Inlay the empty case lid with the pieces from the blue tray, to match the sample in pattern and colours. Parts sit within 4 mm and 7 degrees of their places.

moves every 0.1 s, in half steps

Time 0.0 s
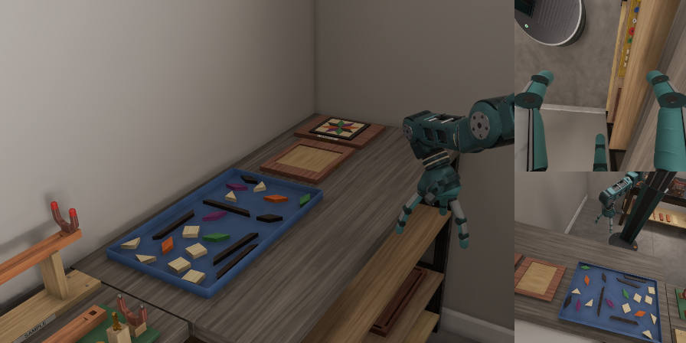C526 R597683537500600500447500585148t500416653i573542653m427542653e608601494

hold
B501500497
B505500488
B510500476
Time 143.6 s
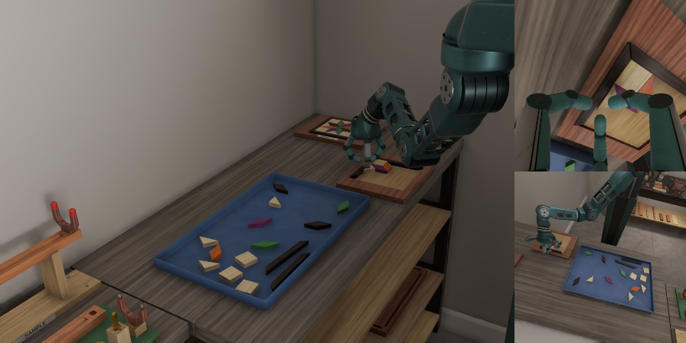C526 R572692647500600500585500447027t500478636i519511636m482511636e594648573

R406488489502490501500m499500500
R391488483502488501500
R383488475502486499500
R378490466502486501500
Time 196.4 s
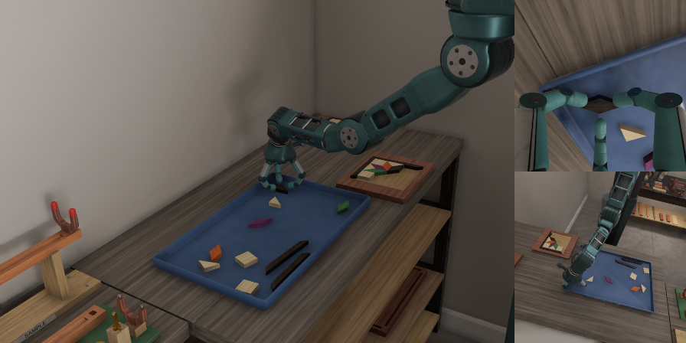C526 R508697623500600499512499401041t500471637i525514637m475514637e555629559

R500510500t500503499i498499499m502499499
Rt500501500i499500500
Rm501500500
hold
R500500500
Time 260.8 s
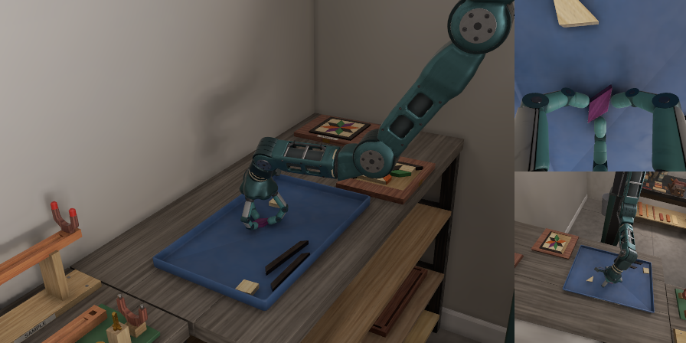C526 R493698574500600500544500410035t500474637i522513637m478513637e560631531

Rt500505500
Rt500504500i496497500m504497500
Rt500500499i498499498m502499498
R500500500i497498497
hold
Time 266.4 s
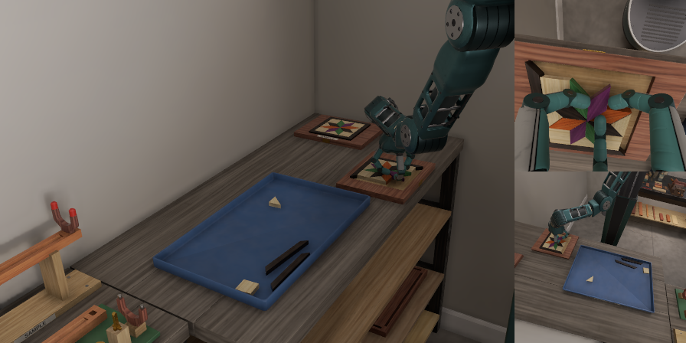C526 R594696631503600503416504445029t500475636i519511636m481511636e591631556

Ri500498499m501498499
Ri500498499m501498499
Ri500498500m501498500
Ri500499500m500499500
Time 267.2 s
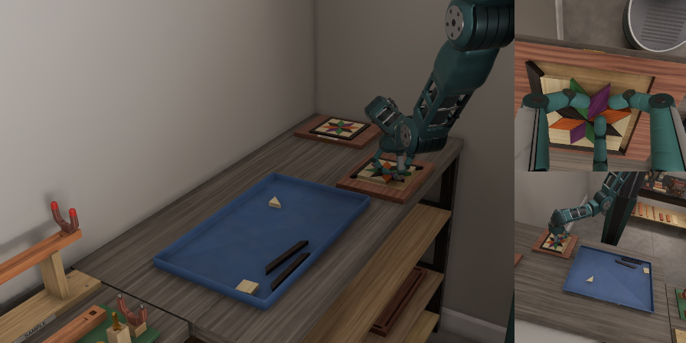C526 R594696631503600503416504445031t500474636i519511636m481511636e591631556

Rt500497500i503502500m497502500
Rt500495500i506503500m494503500
Rt500497500
hold
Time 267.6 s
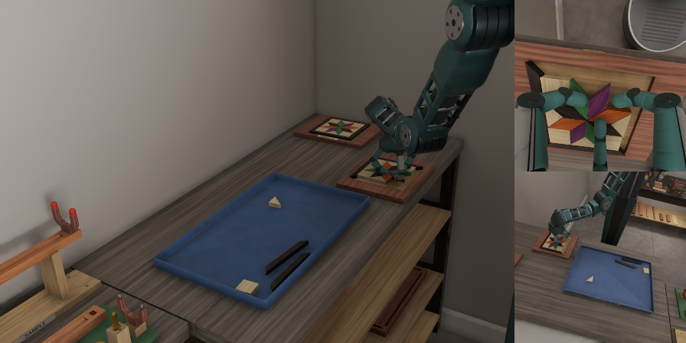C526 R594696631503600503416504445041t500470636i525514636m476514636e591631556

Ri502501500m498501500
R500498500
R500496500
R498492501
R492486502502498499500
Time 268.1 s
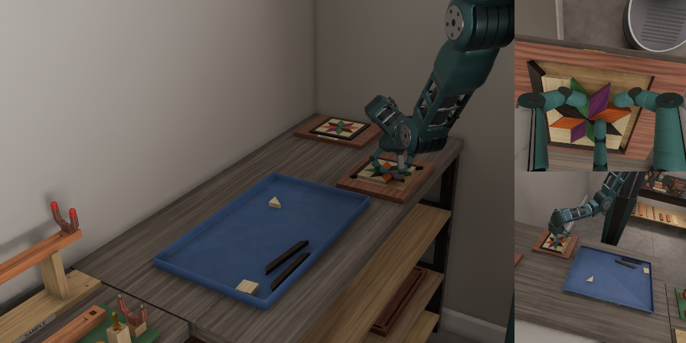C526 R594695631503600503416504445043t500470636i526515636m474515636e591631556

R483482505
R463482508504494501500
R444482514505488503500
R425484513505482503500
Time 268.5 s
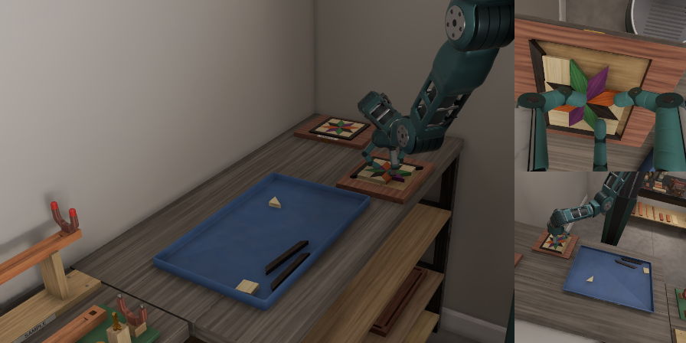C526 R587691633502600506419505441043t500470636i526515636m474515636e588630556

R408486511505480503500
R393488503505478503500
R383488497505476503500
R380490488503474503500
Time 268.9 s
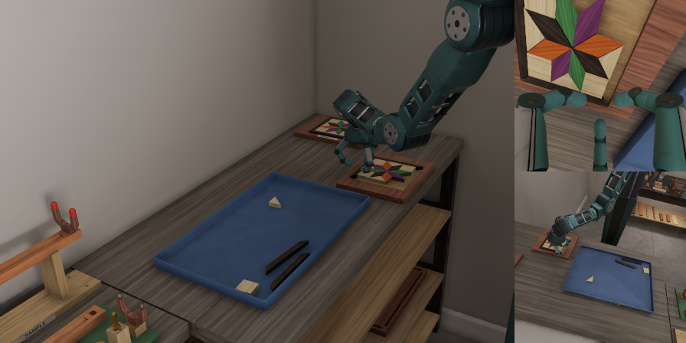C526 R568688635499600509428506431043t500470636i526515636m474515636e580628556

R380492480503474503500
R382496471501474502500
R384500464499474502500
R386502457498474501500
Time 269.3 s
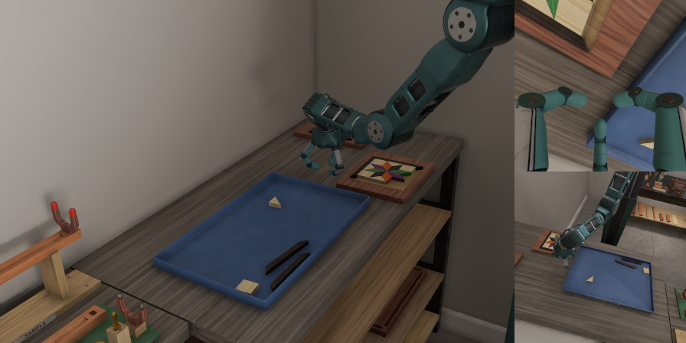C526 R539687629496599510444506417043t500470636i526515636m474515636e570625555

R390506448498476501500
R398508439496476499500
R404512433493476498500
R417512434493478498500
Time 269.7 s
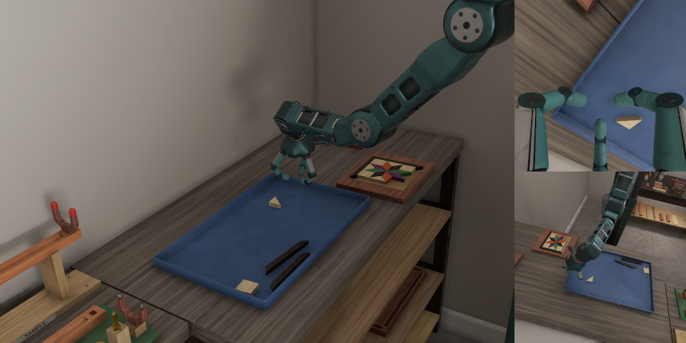C526 R520689618496600507458504409043t500470636i526515636m474515636e559622551

R431514438495480497500
R448514446495484497500
R462512454495488495500
R478510467495490495500
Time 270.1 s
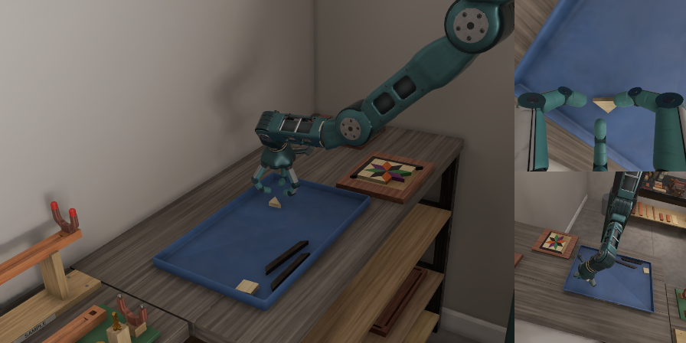C526 R505692605498600502472502404043t500470636i526515636m474515636e552619548

R487508477497494497500
R494506487498498499500
hold
hold
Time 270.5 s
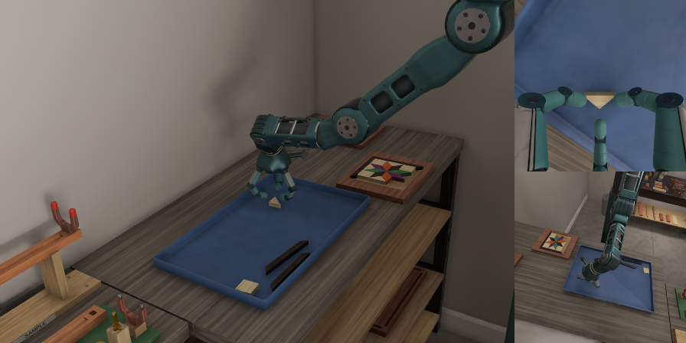C526 R503693601500600500474500403043t500470636i526515636m474515636e551618547

hold
hold
hold
hold
R501512502
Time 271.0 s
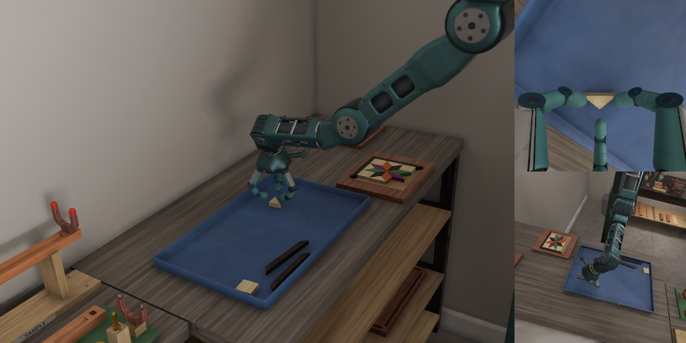C526 R503693601500600500474500403043t500470636i526515636m474515636e551618547

R501524502
R501524502
R500516500
R500510500
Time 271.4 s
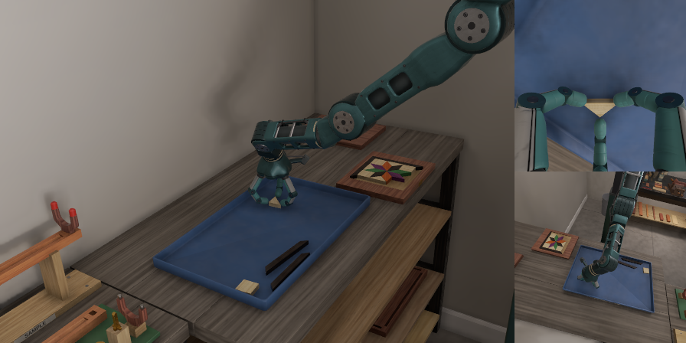C526 R504698602500600500474500403043t500470636i526515636m474515636e549615549

R500504500
hold
hold
R498502501t500506500i496498500m504498500
hold
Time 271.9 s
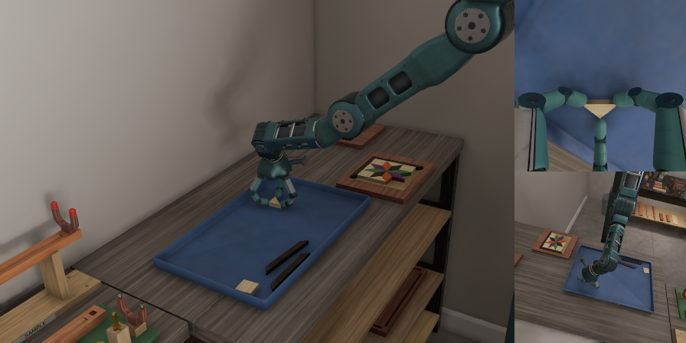C526 R504698602500600500474500403043t500470636i526515636m474515636e548614549

Ri496498500m504498500
Rt500499500i496497500m499500500
Rt500499499i498499499m502499499
hold
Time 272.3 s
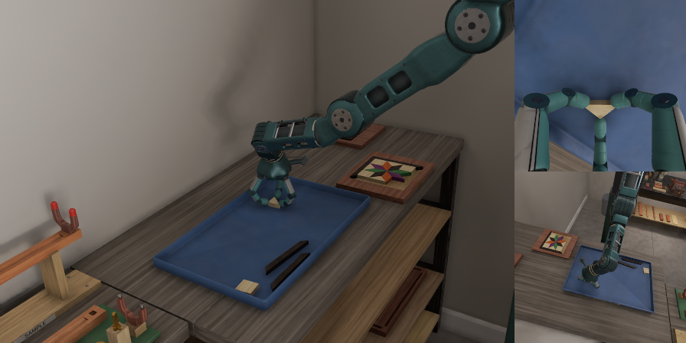C526 R503698602500600500474500403037t500473636i522513637m476514636e548614549

Rt500501500m503498499
Rt500501500
R500498500
R500486500
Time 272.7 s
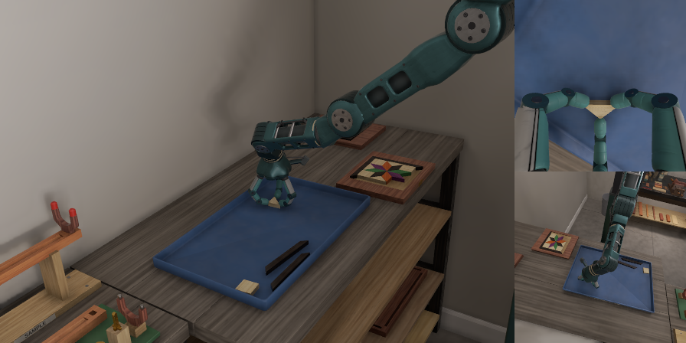C526 R503698602500600500474500403036t500474636i522513636m476514636e548614549

R503472503
R516464514500506500500
R534464532501510502500
R558476550501516502500
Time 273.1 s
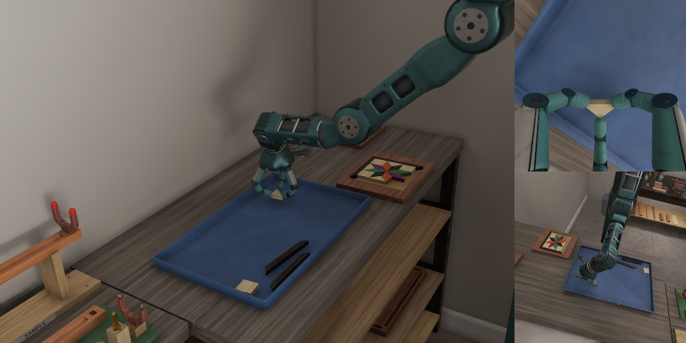C526 R507691605499600501471500404036t500474636i522513636m477513636e553619548

R580490565502524501500
R599496570502528501500
R609496569502528501500
R616496565502530501500
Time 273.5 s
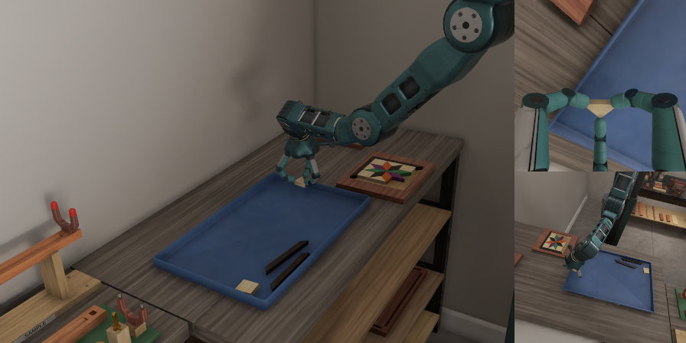C526 R523690617498600502456501410036t500474636i522513636m477513636e563622554

R619498556500530500500
R623500547500530500500
R625500540500530500500
R627500531499530498500
